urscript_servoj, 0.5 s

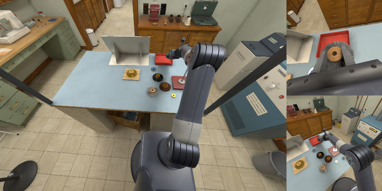R joints 8 52 60 48 23 122, 801 -41 1001, 79 18 -58, 21 -98 -1, 40. Torso joints 478. Base. Head 4 56. Camera 12 158 1492, 56 4 -83, 7 -100 0
servoj([0.1431, 0.9016, 1.0440, 0.8403, 0.4017, 2.1378])
rq_move(161)
set_torso([0.478])
set_base([0.000, 0.000, 0.0000])
set_head([0.0683, 0.9776])

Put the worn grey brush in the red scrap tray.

servoj([0.0719, 1.2389, 0.5719, 0.6280, 0.4798, 2.3893])
rq_move(184)
set_head([0.0670, 0.9756])
